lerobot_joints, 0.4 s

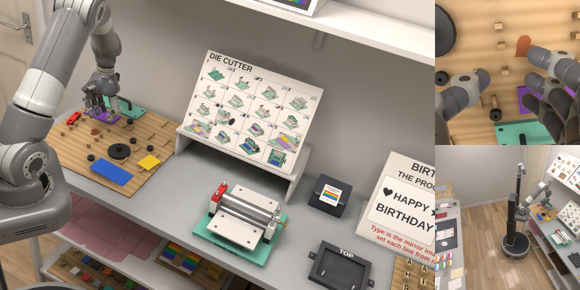R joints -33 34 23 103 -29 55 -68, 383 432 106, -5 1 -100, -45 89 4, 38, tips 0 -31 176, 30 29 178, 0 30 178, -30 29 178. Torso joints 793. Camera 45 -854 1011, 45 66 -60, 88 -46 15
{"j1.pos": -33.5, "j2.pos": 34.4, "j3.pos": 23.4, "j4.pos": 103.0, "j5.pos": -28.5, "j6.pos": 54.6, "j7.pos": -68.4, "grip.pos": 25, "thumb_x.pos": 0.0, "thumb_y.pos": -31.5, "thumb_z.pos": 175.7, "index_x.pos": 30.3, "index_y.pos": 29.1, "index_z.pos": 178.0, "middle_x.pos": 0.0, "middle_y.pos": 29.6, "middle_z.pos": 178.2, "ring_x.pos": -30.3, "ring_y.pos": 29.3, "ring_z.pos": 178.3, "t1.pos": 793.0}

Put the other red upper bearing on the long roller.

{"j1.pos": -42.6, "j2.pos": 43.9, "j3.pos": 25.9, "j4.pos": 89.8, "j5.pos": -34.9, "j6.pos": 61.5, "j7.pos": -75.4, "grip.pos": 25, "thumb_x.pos": 0.0, "thumb_y.pos": -31.9, "thumb_z.pos": 176.1, "index_x.pos": 30.3, "index_y.pos": 29.9, "index_z.pos": 178.5, "middle_x.pos": 0.0, "middle_y.pos": 29.4, "middle_z.pos": 178.3, "ring_x.pos": -30.3, "ring_y.pos": 28.9, "ring_z.pos": 177.8, "t1.pos": 793.0}
